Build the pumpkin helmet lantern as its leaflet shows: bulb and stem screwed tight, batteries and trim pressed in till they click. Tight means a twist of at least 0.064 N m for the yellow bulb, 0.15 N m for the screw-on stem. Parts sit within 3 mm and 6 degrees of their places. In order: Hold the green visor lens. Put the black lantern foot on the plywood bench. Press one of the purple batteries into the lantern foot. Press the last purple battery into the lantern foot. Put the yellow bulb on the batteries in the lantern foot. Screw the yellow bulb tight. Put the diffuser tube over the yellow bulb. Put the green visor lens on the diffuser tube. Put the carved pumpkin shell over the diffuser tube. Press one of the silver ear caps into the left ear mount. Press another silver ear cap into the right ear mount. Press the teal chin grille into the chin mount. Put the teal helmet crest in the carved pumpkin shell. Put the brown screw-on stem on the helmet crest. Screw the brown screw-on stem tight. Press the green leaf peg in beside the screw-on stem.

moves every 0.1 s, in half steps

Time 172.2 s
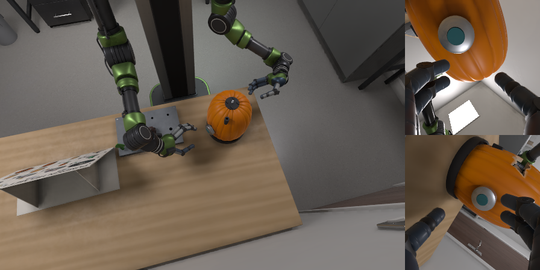C570 R485714325580543542508423563070t500456646i512543647m488543646e417671395 L555704372421500439553450431056t500537646i512464647m488464646e518675447

R429498504493528545500
R427500505493528545500
R423500508495528545500
R421500508495528545500
R420500510495528545500
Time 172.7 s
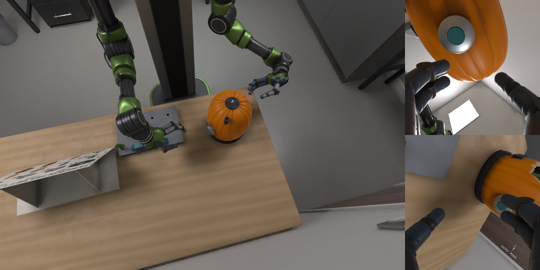C570 R471714325570567526541433562070t500456646i512543647m488543646e415674404 L555704372421500439553450431056t500537646i512464647m488464646e518675447

R420500510495528545500
R421502512495528545500
R421500514497528544500
R420500517497528544500
R420496519495528545500
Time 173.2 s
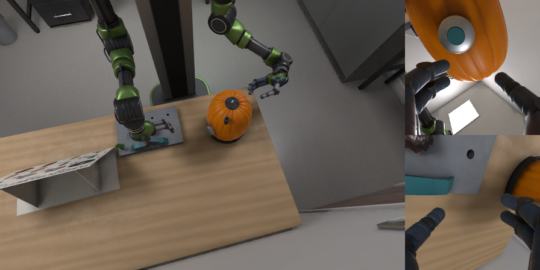C570 R455715327552585512569450553070t500456646i512543647m488543646e413675410 L555704372421500439553450431056t500537646i512464647m488464646e518675447

R420496519495528545500
R423492520495528545500
R425490520493528545500
R427484521493530545500
R429480521491530546500
